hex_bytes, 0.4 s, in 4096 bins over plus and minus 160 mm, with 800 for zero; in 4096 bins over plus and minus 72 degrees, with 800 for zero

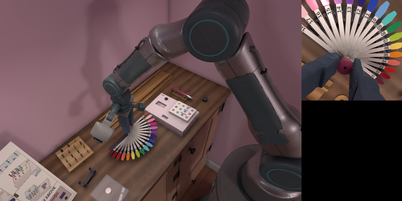R -141 688 491, -2 100 -4, -29 -5 -96, 22. Camera 768, -4 73 69, 100 6 0

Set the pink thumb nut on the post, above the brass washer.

7A57DA7FF7FB7C2CD7FFF
